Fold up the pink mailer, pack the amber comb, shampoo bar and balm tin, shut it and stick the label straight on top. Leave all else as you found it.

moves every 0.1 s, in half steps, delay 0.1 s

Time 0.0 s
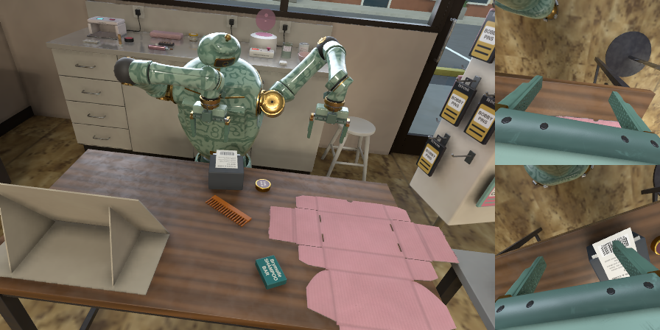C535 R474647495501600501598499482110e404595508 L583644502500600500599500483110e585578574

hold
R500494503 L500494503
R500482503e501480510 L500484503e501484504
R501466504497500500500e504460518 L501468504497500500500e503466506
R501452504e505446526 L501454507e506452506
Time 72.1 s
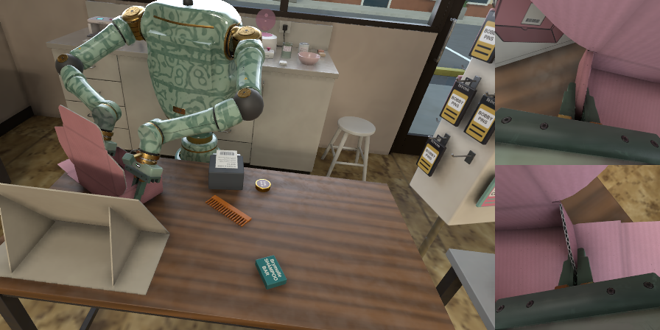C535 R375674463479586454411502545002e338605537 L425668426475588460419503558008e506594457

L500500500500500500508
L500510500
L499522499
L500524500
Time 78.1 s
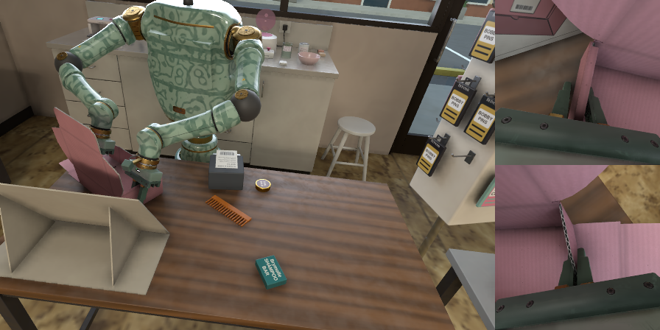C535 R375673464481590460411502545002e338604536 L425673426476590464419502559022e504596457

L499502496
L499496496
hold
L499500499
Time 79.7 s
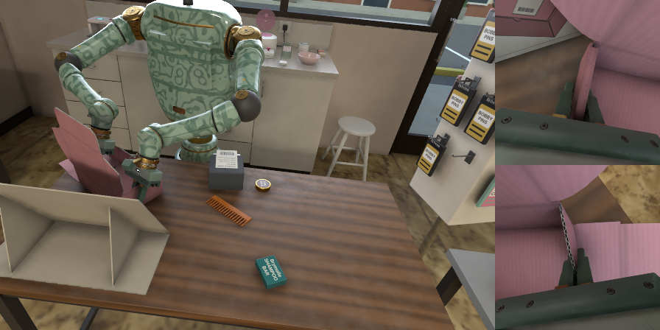C535 R375673464481590460411502545002e338604536 L425672426476590463419502559017e504596458

hold
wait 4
R500496500500500500515 L499522496493500504492
R499494501 L500518497
R496494501500500500521 L499514496490498504490
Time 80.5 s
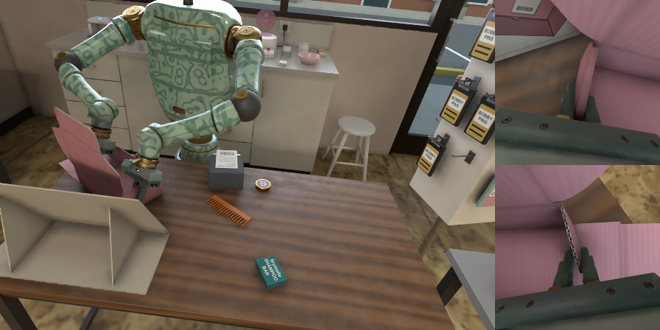C535 R375673464481590460411502545013e338603536 L425672426476590464419502559010e504596458

R493494501 L500512497
R500474506499506501495 L500510497
R508442512497516503500
R514418514498524504495
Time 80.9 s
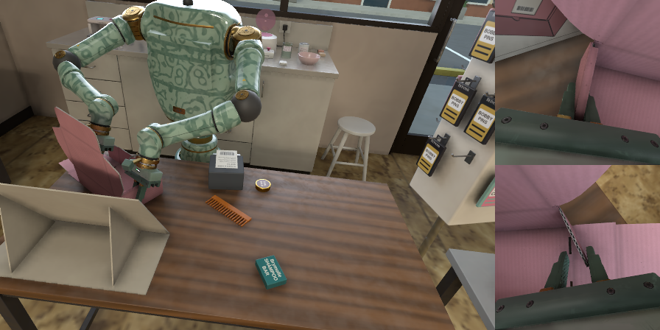C535 R375668465480589460412502548030e337602536 L425672426475590463419502559009e505596458

R515412516498526504500
R492430518498520504484
R451462521
R426492509501504501493
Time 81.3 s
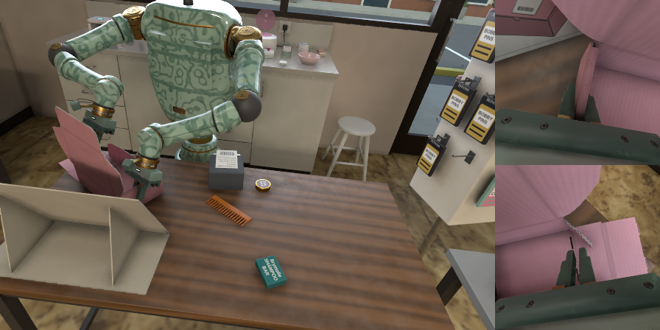C535 R375652469471588462420500561007e336595533 L425672426475590463419502559009e505596458

R427514487499502501500
R446522469497502503500
R466524464497500503500
R482516473497500503500
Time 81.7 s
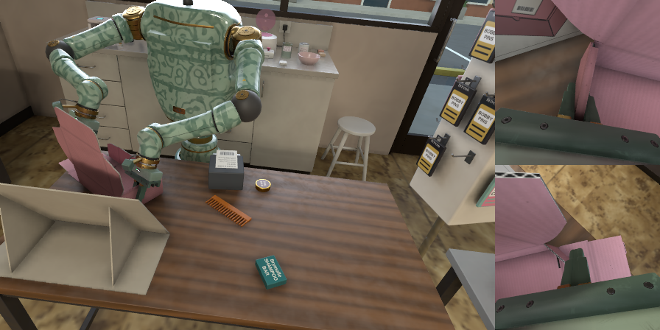C535 R362655466470587462421500562000e331595540 L425672426475590464419502559009e505596458

R493508487
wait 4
R501500499
R501502499
hold
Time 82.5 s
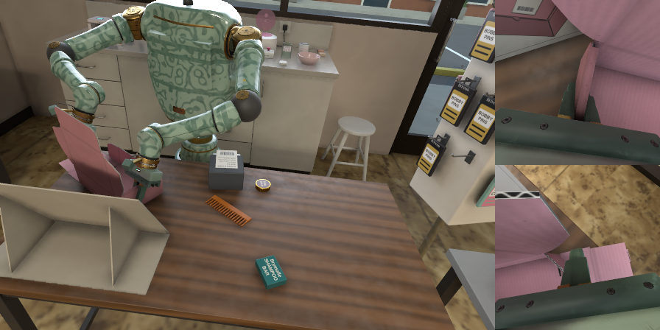C535 R360657463469587461421500562000e332596539 L425672426475590463419502559009e505596458

hold
hold
R513522505
R527544511501500499500
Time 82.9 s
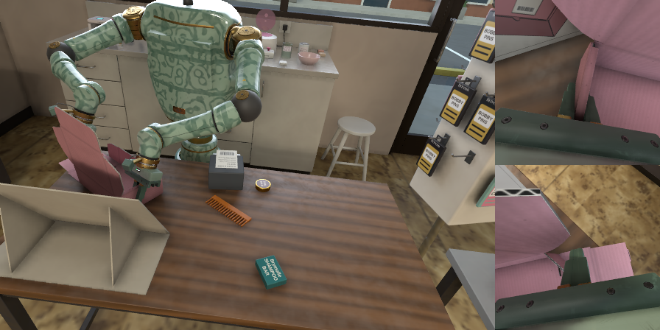C535 R361657463469586461421500562000e332596539 L425672426475590463419502559009e505596458

R545538510504500496500
R558518506507500493500
R567504495509500495500
R566502479509498495500
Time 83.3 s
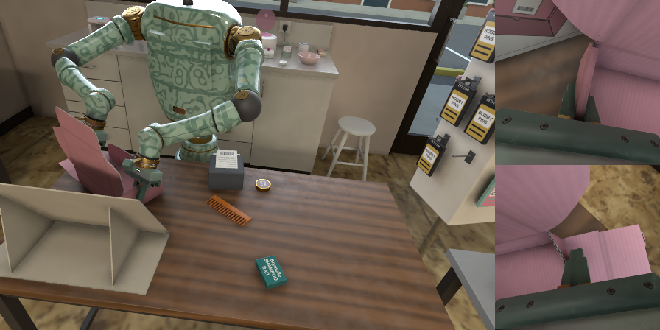C535 R371663465472589464421500562000e336600536 L425672426475590463419502559009e505596458

R558500462
R547498450
R530498444
R513500444
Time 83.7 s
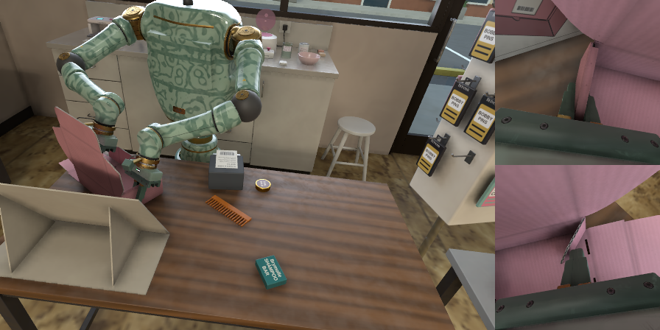C535 R382664457474591467421500561000e345601527 L425672426475590464419502559009e505596458

R497500450
R491500459
R494500476 L499512496491500503500
R499494493500500500500
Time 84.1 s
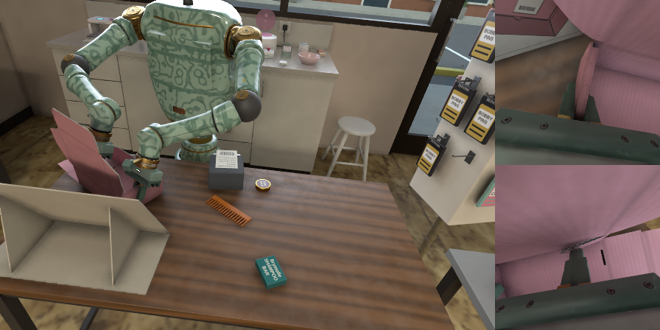C535 R382664447474591467421500561000e352601521 L425672426476590463418502557009e505596458

R511464520504500496500e483476500
R523434547512500492500
R525434573514500489500
R520456591514502489500
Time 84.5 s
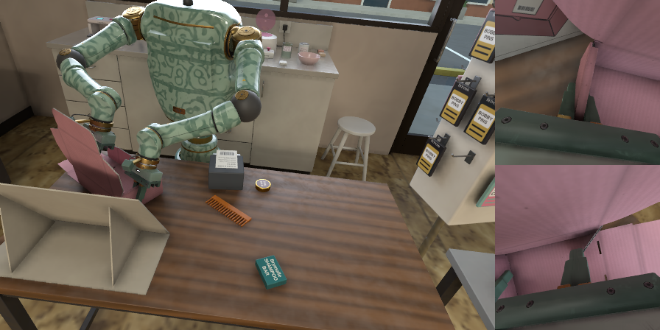C535 R385655453478593471421500561000e350596521 L425672426476590464419502558009e504596457

R514478605514502489500
R511494613516500490500
R508500619516500490500
R508504619516500490500
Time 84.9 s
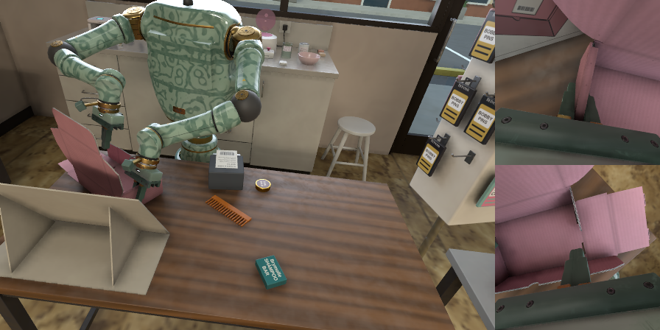C535 R388651475485597480421500561000e340592527 L425672426476590464419502559009e504596457

R503524605513500490500
R496550583512500492500
R486564544509500495500
R476560504506500497500
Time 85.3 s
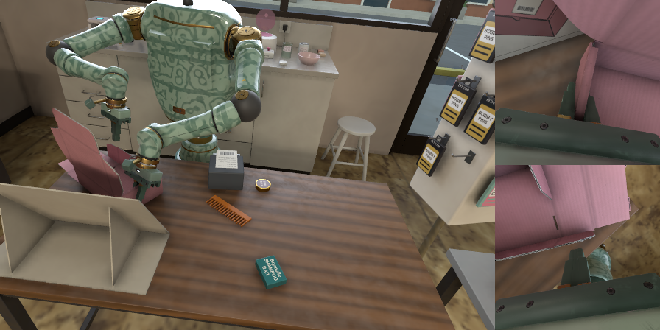C535 R388657494491599487421501561000e333594537 L425672426476590464419502559009e504596457

R464536465
R462510440
R478496424
R499496421
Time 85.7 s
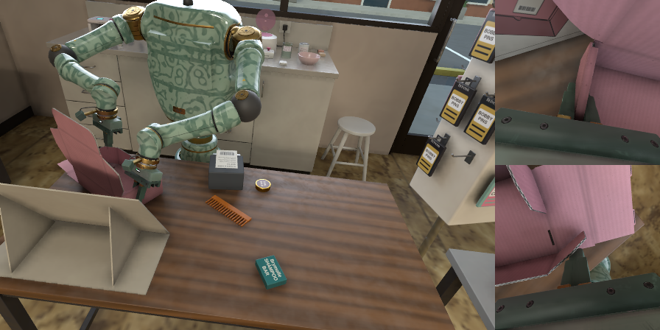C535 R382663488492599489421500561000e332598539 L425672426476590464419502558009e504596457

R526496426
R548498438
R568498458
R576500478
